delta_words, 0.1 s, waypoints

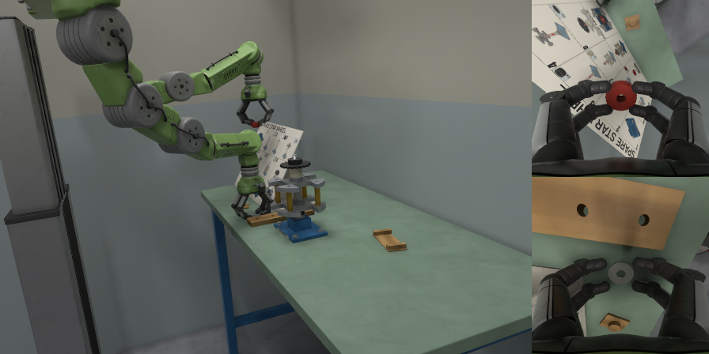R -79 488 1373, 0 100 1, -87 0 -49, 31, tips 18 -24 131, 18 23 130, -18 24 131, -18 -23 131. L -52 206 1597, 0 100 0, -96 0 27, 24, tips 18 21 130, 18 -19 130, -18 -18 130, -18 20 130. Base. Camera 485, -2 25 97, 100 8 0

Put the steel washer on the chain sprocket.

R right 0 tipaway 0 close 8t500503500i500495500m500495500r500505500 L right 0 tipaway 0 close 15t500494497i501509495m501509495r501490495 B499500500
